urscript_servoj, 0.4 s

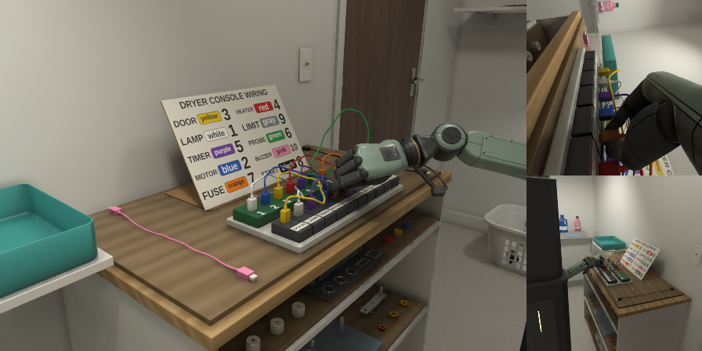R joints 65 -3 104 38 -33 -86, 389 -507 926, 16 -78 -60, 92 -9 37, 1, tips 13 43 147, 23 71 150, 8 54 76, -13 52 67. Torso joints 697. Base. Camera 1201 -50 1267, -73 -60 -32, -64 77 0
servoj([1.1377, -0.0453, 1.8089, 0.6691, -0.5716, -1.5041])
rq_move(254)
set_thumb([0.013, 0.043, 0.147])
set_index([0.023, 0.071, 0.150])
set_middle([0.008, 0.054, 0.076])
set_ring([-0.013, 0.052, 0.067])
set_torso([0.697])
set_base([0.000, 0.000, 0.0000])

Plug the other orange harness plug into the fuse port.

servoj([1.1452, -0.0483, 1.7596, 0.7695, -0.5234, -1.5980])
rq_move(255)
set_thumb([0.023, 0.075, 0.134])
set_index([0.027, 0.038, 0.134])
set_base([0.000, 0.000, -0.0004])
